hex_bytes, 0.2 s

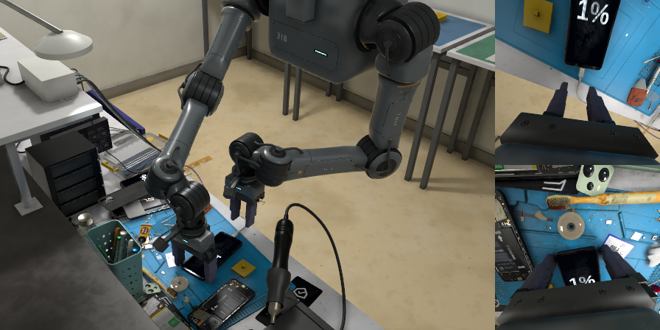R -121 893 853, 0 100 -1, -81 0 59, 88. L -6 862 1003, -5 100 -6, -80 0 59, 37. Base. Camera 910, 0 57 82, 100 -1 0

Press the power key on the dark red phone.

7F88007FF8008008000F470E7BC7007F09AB82E5B8800800800
